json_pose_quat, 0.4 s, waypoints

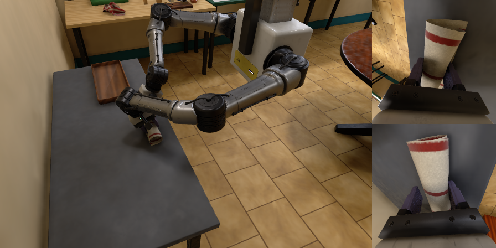R 567 -31 31, 42 1 -91, -91 -1 -42, 58. L 568 101 30, -42 -1 -91, 91 1 -42, 44. Camera 671 868 738, -24 -70 -68, -95 32 1
{"right": {"position": [0.567, -0.031, 0.031], "rotation": [0.156, -0.696, 0.685, -0.149], "gripper": 0.058}, "left": {"position": [0.568, 0.101, 0.030], "rotation": [0.151, -0.686, -0.695, 0.152], "gripper": 0.044}}

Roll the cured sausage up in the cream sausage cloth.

{"right": {"position": [0.568, -0.030, 0.031], "rotation": [0.187, -0.688, 0.678, -0.179]}, "left": {"position": [0.569, 0.101, 0.030], "rotation": [0.182, -0.678, -0.688, 0.184], "gripper": 0.034}}
